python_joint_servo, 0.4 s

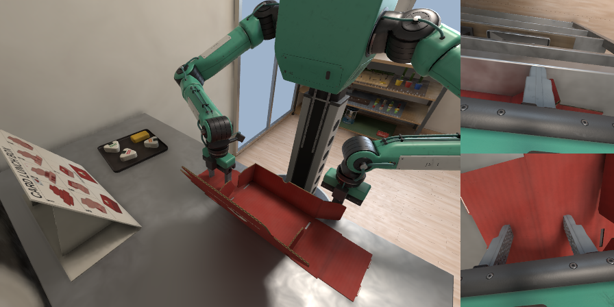R joints 59 24 -81 92 61 -87 66, 555 -60 15, 0 0 -100, 0 100 0, 69. L joints 47 64 -77 124 60 -79 62, 408 295 25, 0 0 -100, -1 100 0, 0. Torso joints 725. Base. Camera 940 350 570, -58 -54 -62, -68 73 0
right.servo_j([1.023, 0.414, -1.409, 1.604, 1.069, -1.516, 1.158])
right.gripper.move(0.069)
left.servo_j([0.821, 1.110, -1.347, 2.158, 1.042, -1.382, 1.074])
left.gripper.move(0.000)
torso.move(0.725)
base.move(0.000, 0.000, 0.000)

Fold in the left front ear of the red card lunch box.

right.servo_j([1.016, 0.410, -1.416, 1.590, 1.059, -1.503, 1.152])
left.servo_j([0.889, 1.071, -1.341, 1.984, 1.121, -1.362, 0.935])
